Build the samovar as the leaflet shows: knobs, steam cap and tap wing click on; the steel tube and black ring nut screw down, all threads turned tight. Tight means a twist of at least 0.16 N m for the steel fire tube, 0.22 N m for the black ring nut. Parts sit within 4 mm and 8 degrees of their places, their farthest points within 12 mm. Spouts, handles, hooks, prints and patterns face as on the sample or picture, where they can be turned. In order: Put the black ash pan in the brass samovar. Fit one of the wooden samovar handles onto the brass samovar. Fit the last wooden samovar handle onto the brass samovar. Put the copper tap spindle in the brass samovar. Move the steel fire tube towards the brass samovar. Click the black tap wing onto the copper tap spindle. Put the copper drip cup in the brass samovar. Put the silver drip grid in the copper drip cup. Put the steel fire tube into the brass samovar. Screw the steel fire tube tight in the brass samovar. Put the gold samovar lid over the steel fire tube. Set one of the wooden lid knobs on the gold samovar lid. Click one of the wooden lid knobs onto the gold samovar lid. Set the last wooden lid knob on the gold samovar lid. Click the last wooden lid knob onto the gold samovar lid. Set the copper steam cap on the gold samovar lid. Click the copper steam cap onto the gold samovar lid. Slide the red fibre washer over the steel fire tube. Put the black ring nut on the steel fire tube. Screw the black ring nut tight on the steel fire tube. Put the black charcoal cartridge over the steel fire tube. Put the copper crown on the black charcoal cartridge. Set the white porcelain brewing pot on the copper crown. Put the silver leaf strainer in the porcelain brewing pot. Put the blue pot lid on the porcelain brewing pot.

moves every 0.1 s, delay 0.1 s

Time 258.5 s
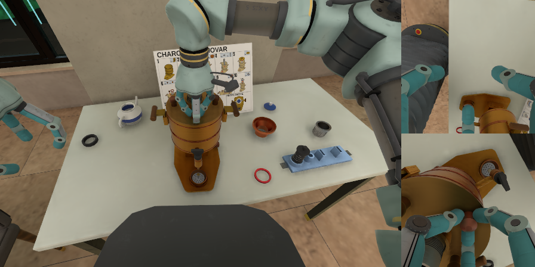C547 R497582343500600500417500445015t500486646i514508646m485508646e565527323 L422566301500600500427500568068t500542646i536479646m464479647e365529268

hold
Rt500506497i492495496m508495496
Rt500501500i499500500m501500500
R501499499t500499500i501501500m499501500
Rt500498500i502501500m498501500
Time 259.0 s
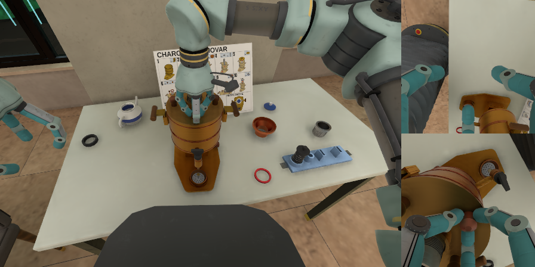C547 R497582343500600500417500444017t500485646i514508646m484509646e565527323 L422566301500600500427500568068t500542646i536479646m464479647e365529268

Rt500496500i503502500m497502500
Rt500494500i505502500m496503500
hold
Ri504502500m499501500
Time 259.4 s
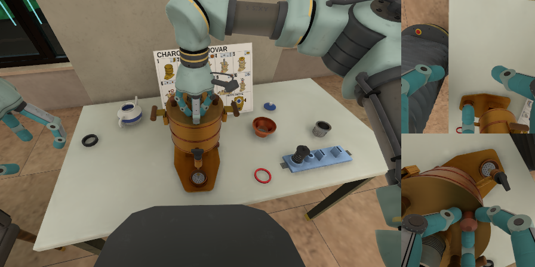C547 R497582343500600500417501445022t500482647i516510646m482510646e565527323 L422566301500600500427500568068t500542646i536479646m464479647e365529268

Ri503502500
Rt500499500
R501497499i500501500
R501494499i499500500
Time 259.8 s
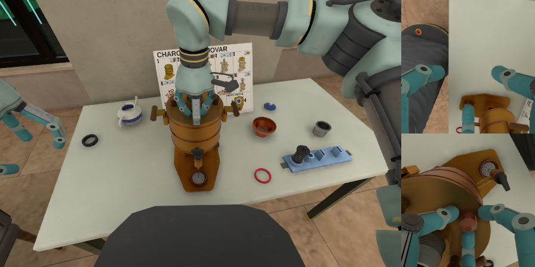C547 R497582343500600500417501444030t500478647i521512646m480512646e565527323 L422566301500600500427500568068t500542646i536479646m464479647e365529268

R501489499
R501486498
R501485498500499501500t500505500i496498500m503498500
R500486498
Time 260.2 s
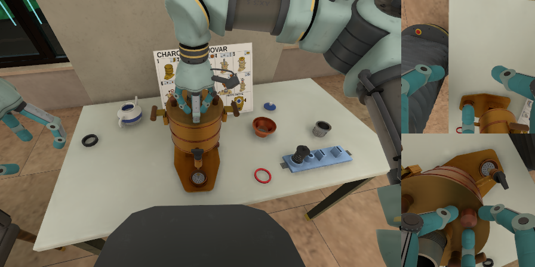C547 R497580343500600501417501445030t500477647i520512646m480512646e564525322 L422566301500600500427500568068t500542646i536479646m464479647e365529267

R500489499t500505500i496498500m504498500
R500493499t500505500i496497500m504498500
Rt500505500i496497500m504498500
Rt500505500i496497500m504498500
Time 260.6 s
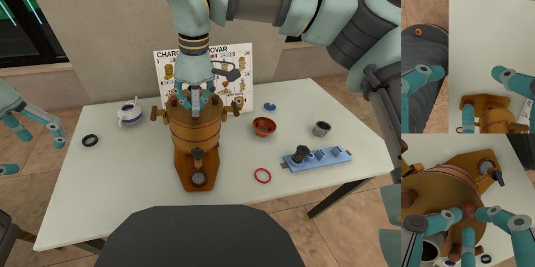C547 R497576343499600500417500444021t500482647i516510646m483510646e564523322 L422566301500600500427500568068t500542646i536479646m464479647e365529268

Rt500505500i496498500m504497500
Ri496498500m504497500
R501500499i496498500m504497500
R501501499t500507497i492495496m508495496
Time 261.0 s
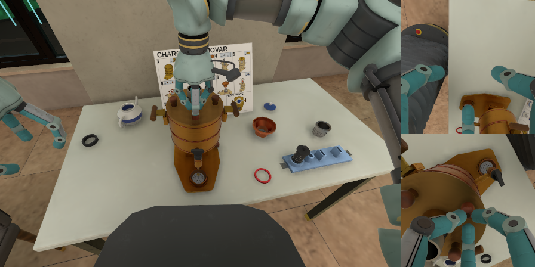C547 R497576343500600500417500444009t500489647i511507647m489507647e564523322 L422566301500600500427500568068t500542646i536479646m464479647e365529268

R501503499t500501500i498499500m502499500
R501504499t500499501
R502506499t500498501
R502508499
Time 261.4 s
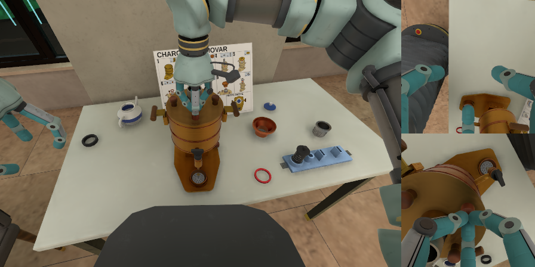C547 R497577343500600500417500444001t500492646i508505646m492505646e564523322 L422566301500600500427500568068t500542646i536479646m464479647e365529268

R501510498
R501513499t500499500i501500500
R502516499
R502518500
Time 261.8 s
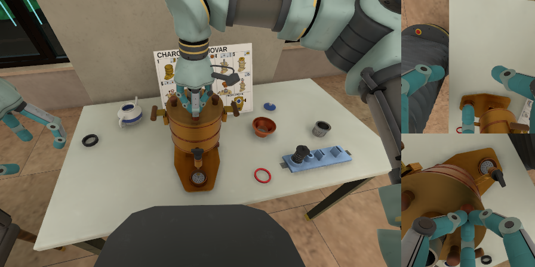C547 R497578343499600501417500444003t500490647i508504646m491504646e564525323 L422566301500600500427500568068t500542646i536479646m464479647e365529268

R502519500i501501502m500501501
R502519500498500499500t500503498i497499499m504499498
Rt500505498i495498498m506497497
hold
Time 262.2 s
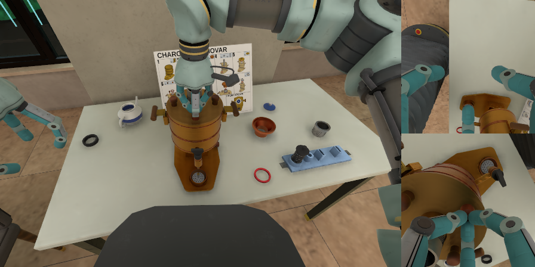C547 R496578344499600502417500444004t500490646i509504645m491504646e565525324 L422566302500600500427500568068t500542646i536479646m464479647e365529269

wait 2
R502515499
R502511499
R502504499
R502495499
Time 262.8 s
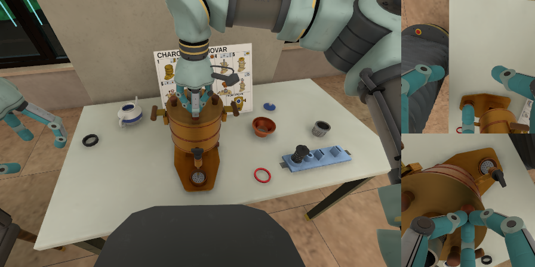C547 R497578344499600501417500444004t500490646i509505645m491505645e564525323 L422566302500600500427500568068t500542646i536479646m464479647e365529269

R504484497
R507475495
R512473491t500503498i495497497m505497497
R516479488
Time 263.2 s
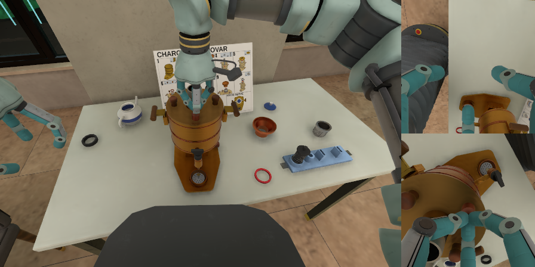C547 R497576343500600500417500444000t500492645i507504645m493504645e565521321 L422566301500600500427500568068t500542646i536479646m464479647e365529267

R521488484501500501500t500494501i503502500m497502500
R525496482t500478502i518510502m482511502
R529505480t500472502i528516502m472516502
R531512479t500473501i525515502m474515502
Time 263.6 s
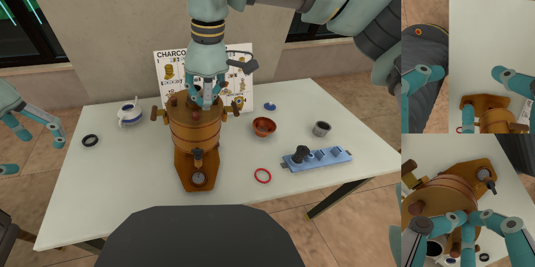C547 R503569339499600501417500444003t500489645i508505645m492504645e573519319 L422566301500600500427500568068t500542646i536479646m464479647e365529268

R533520478i516509500m484509500
R535526477500500501500
R537533479
R539539481500499501500
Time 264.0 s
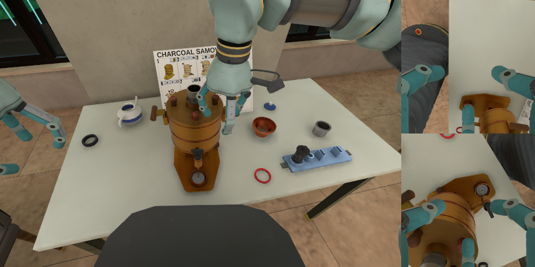C547 R514574331499600501417499444065t500459647i535520647m465520647e586524317 L422566301500600500427500568068t500542646i536479646m464479647e365529268

R539543485500497500500
R539545489500496500500
R538546494500496499500
R538547498500496499500
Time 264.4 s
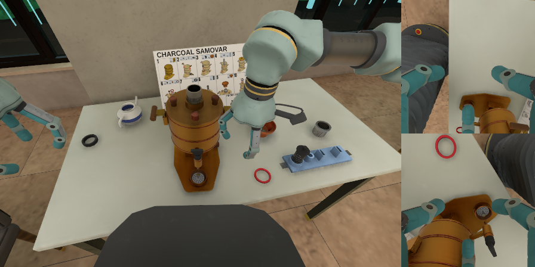C547 R528589325497600502418499442068t500458647i536521646m464521646e600535313 L422566301500600500427500568068t500542646i536479646m464479647e365529267

R538548502
R538548505499498499500
R536548508
R533546509
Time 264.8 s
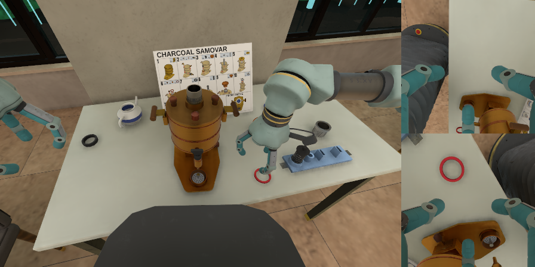C547 R541607325498600501421499439068t500458647i536521646m464521646e612545307 L422566301500600500427500568068t500542646i536479646m464479647e365529268

R527542509500500499500
R521535507
R512525504
R506515502
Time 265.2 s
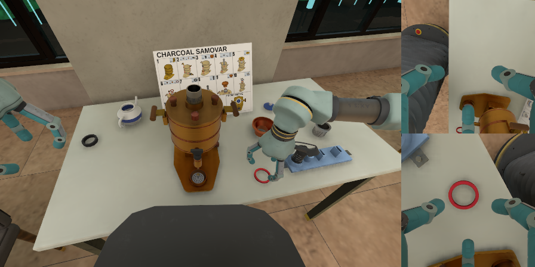C547 R553625329499600500421499438068t500458647i536521646m464521646e618554302 L422566301500600500427500568068t500542646i536479646m464479647e365529268

R502506500
hold
hold
R500499499
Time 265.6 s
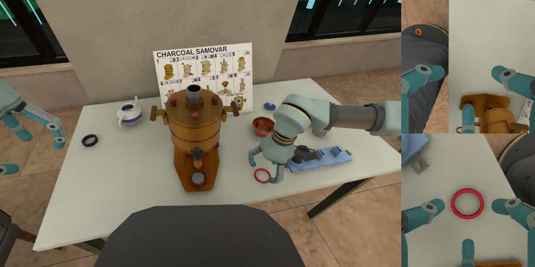C547 R555629330499600500421500438068t500458647i536521646m464521646e618557301 L422566301500600500427500568068t500542646i536479646m464479647e365529268

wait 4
R499498499
hold
hold
hold
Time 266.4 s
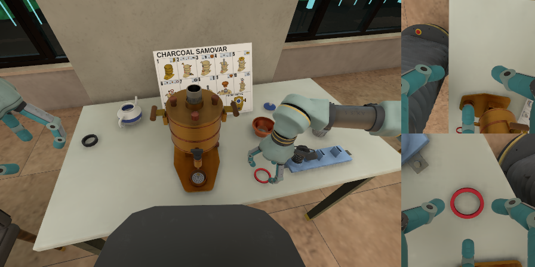C547 R555629330499600500421500438068t500458647i536521646m464521646e618557302 L422566301500600500427500568068t500542646i536479646m464479647e365529268

R501502500
R501506500
R501513500
R501517500
R501519499
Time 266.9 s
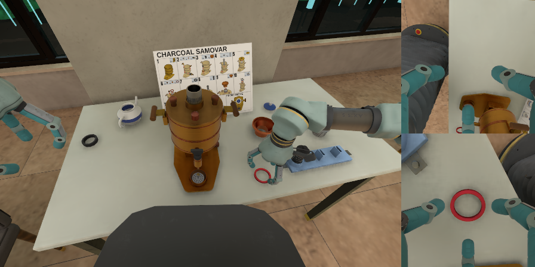C547 R555631330499600500421500438068t500458647i536521646m464521646e618558302 L422566301500600500427500568068t500542646i536479646m464479647e365529268

R500517499500501500500
R500512499
R500507500
R500506499
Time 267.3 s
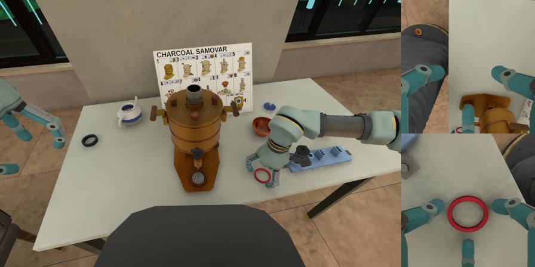C547 R555638330500600500421500439068t500458647i536521646m464521646e617562302 L422566301500600500427500568068t500542646i536479646m464479647e365529268

R500507499
hold
hold
hold
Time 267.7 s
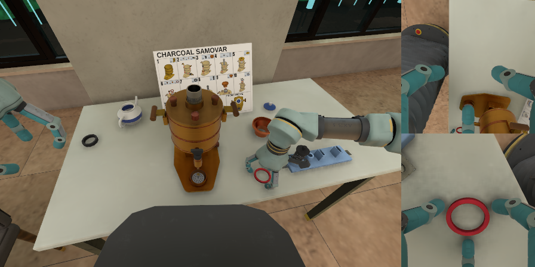C547 R555640330500600500421500439068t500458647i536521646m464521646e617563302 L422566301500600500427500568068t500542646i536479646m464479647e365529268

Rt500500499
Ri500500501
Rt500505500i497498501m503498501
R501498499i496498500m504498500
R501495499m504498500
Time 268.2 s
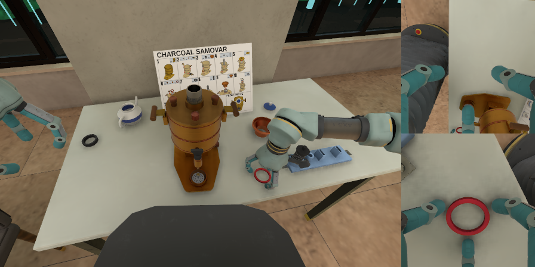C547 R555640330499600500421499439066t500461646i537521647m464521647e617563302 L422566302500600500427500568068t500542646i536479646m464479647e365529268

Rt500505500i495498500m504497500
Rt500505500i496498500m504498500
Rt500505500i496498500m504498500
Rt500505500i496498500m504498500
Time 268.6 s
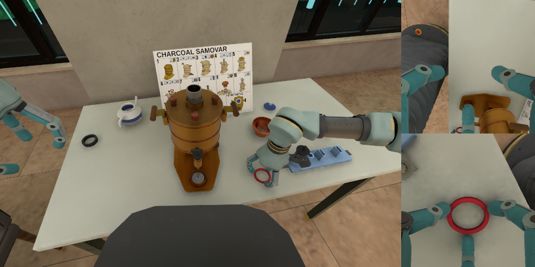C547 R555639330500600500421500439054t500467647i531518646m469518646e617563302 L422566301500600500427500568068t500542646i536479646m464479647e365529268

Rt500505500i496498500m504498500
Rt500505500i496498500m504498500
Rt500505500i496498500m504497500
Rt500505500i496498500m504497500
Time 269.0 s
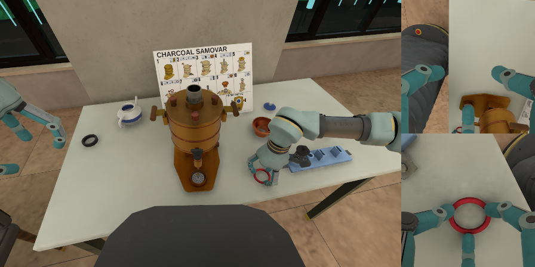C547 R555639330500600500421500439044t500472647i527516646m473516646e617562302 L422566301500600500427500568068t500542646i536479646m464479647e365529268

Rt500505500i499499500m500499500
Rt500505500i501500500
Rt500502499i497498499m504498499
Rt500505497i492495497m509495497
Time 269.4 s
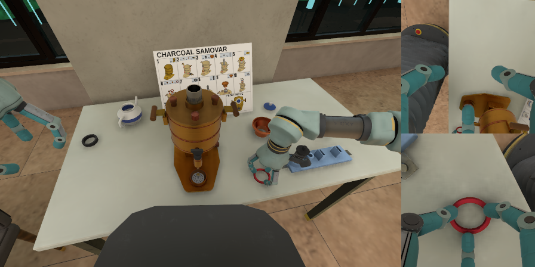C547 R555638330500600500421500439040t500476647i527516647m474515647e617562302 L422566301500600500427500568068t500542646i536479646m464479647e365529268

Rt500508496i488493495m513493495
Rm513493495
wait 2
R501497499
R500492499
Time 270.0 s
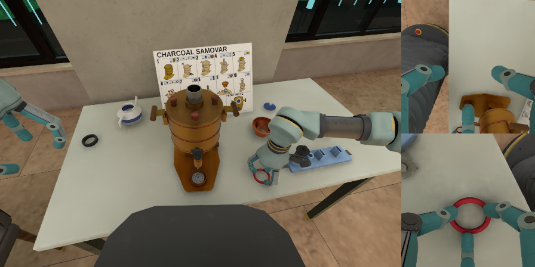C547 R555639330499600500421500439040t500476646i527515646m474514647e617562302 L422566301500600500427500568068t500542646i536479646m464479647e365529268

R499480500
R496468501
R493454502e496472506
R489444503
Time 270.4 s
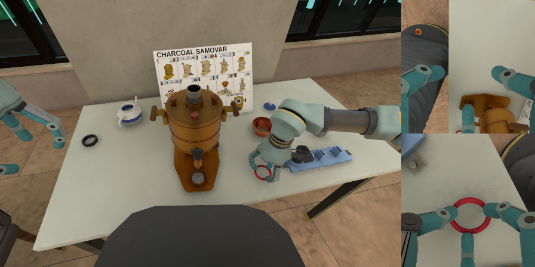C547 R554631330499600500421500439040t500476646i526515646m474514647e618559302 L422566301500600500427500568068t500542646i536479646m464479647e365529268

R483438506
R478437507
R474439509499501500500
R471440511500502500500
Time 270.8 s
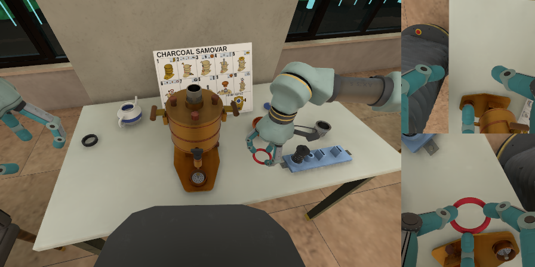C547 R548609333500600500421500439040t500476646i526515646m474514647e614547305 L422566301500600500427500568068t500542646i536479646m464479647e365529268

R468442513500503500500
R466443514500503500500
R464445515500503500500
R462447516500503500500
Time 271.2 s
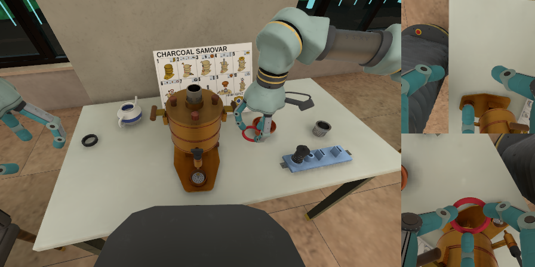C547 R536588338500600500419500442040t500476646i526515646m474514647e603534311 L422566301500600500427500568068t500542646i536479646m464479647e365529268

R460450518
R458452520
R456456523
R454461525
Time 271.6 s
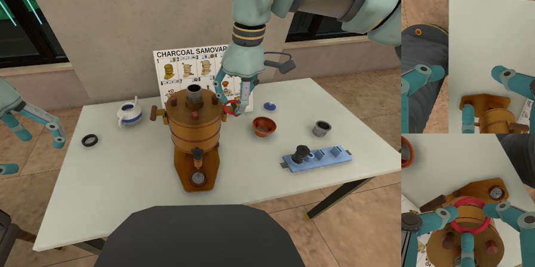C547 R521570345500600499417500444040t500477646i526515646m474514647e587522315 L422566301500600500427500568068t500542646i536479646m464479647e365529267

R452471526
R452481527
R459493523
R468502519
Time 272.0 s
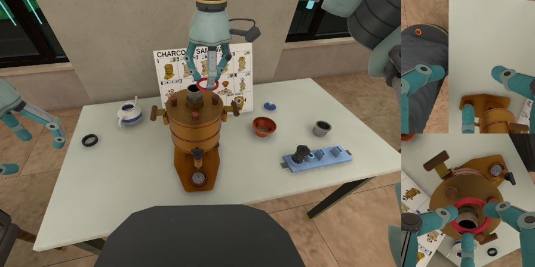C547 R505561353500600499418500443040t500477646i526515646m474514647e565513318 L422566301500600500427500568068t500542646i536479646m464479647e365529267

R481507511
R491507506
R498504501
R500501499
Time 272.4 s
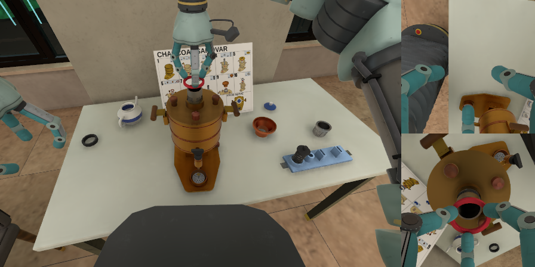C547 R496563359500600499417500443040t500477646i526515646m474514647e554515319 L422566301500600500427500568068t500542646i536479646m464479647e365529268

hold
hold
hold
hold
hold
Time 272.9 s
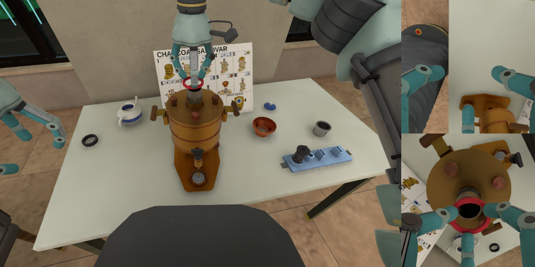C547 R496563359500600500417500444040t500477646i526515646m474514647e553515319 L422566301500600500427500568068t500542646i536479646m464479647e365529267

R503499498
hold
hold
hold
R502500499
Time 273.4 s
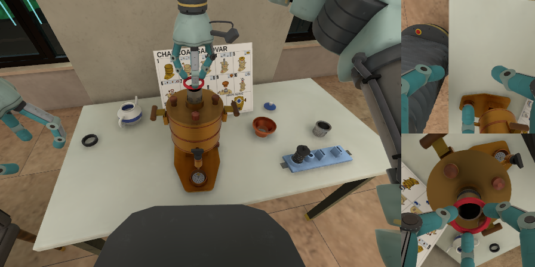C547 R496563359500600500417500444040t500477646i526515646m474514647e554515319 L422566301500600500427500568068t500542646i536479646m464479647e365529267

R502502499
R502505499500500499500
R502508499
R501510499
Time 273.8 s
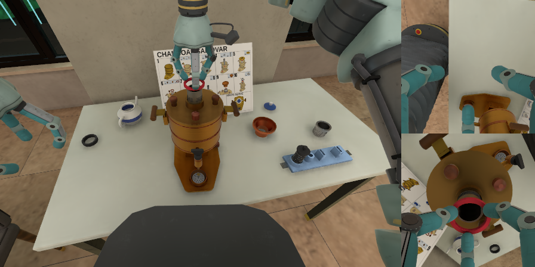C547 R496565359500600500417500444040t500477646i526515646m474514647e554516319 L422566301500600500427500568068t500542646i536479646m464479647e365529268

R501512499499500500500
R501516499
R502519498
R502521498
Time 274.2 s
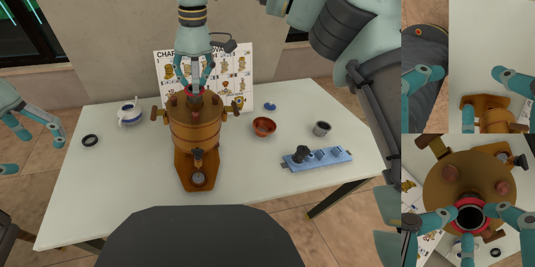C547 R496570359501600499417500444040t500476646i526515646m474514647e554519321 L422566301500600500427500568068t500542646i536479646m464479647e365529268

R501520498
R501515498
R501509498
hold
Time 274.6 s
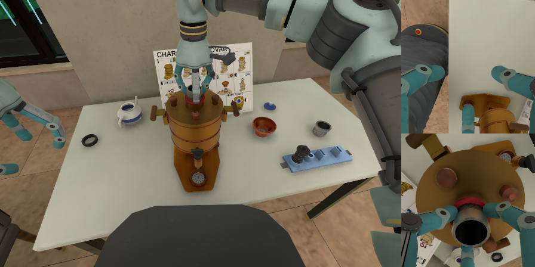C547 R497576359501600499417500444040t500476646i527515646m474514647e556523322 L422566301500600500427500568068t500542646i536479646m464479647e365529267

R501503498
hold
hold
Rt500507497i489494496m512495496 L499502503t500503500i503499500m497498500
R501502498t500499499i496498498m504499498 L496506508
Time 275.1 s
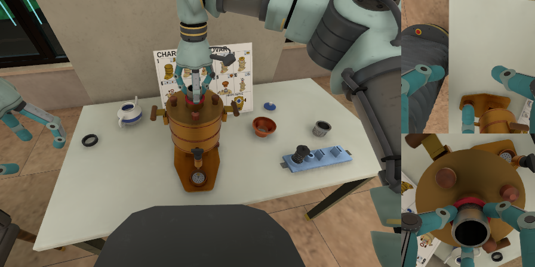C547 R497576359500600499417500444040t500476646i527515646m474514646e556523322 L422566301500600500427500568068t500542646i536479646m464479647e365529268

R501500498t500489500i503503500m496503500 L491514517500499500500
R501497498t500486500i506504500m494505500 L488521525
R501490499t500487501i507505501m493506501 L483528534500498500500
R501483499t500494501 L480532539
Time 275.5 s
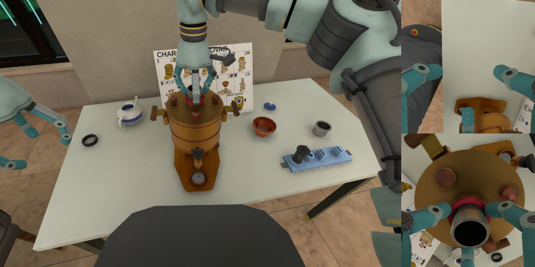C547 R497576359501600499417500444053t500465646i530517646m470517646e556523322 L419572308500600500426500568073t500544646i539478646m461478646e365532268

R501478498t500499500i502501500m498502500 L478535542501498500500
R502477497 L478536543501498501500
R504477496t500501500 L478536544501498501500
R507479495 L478536544501498501500
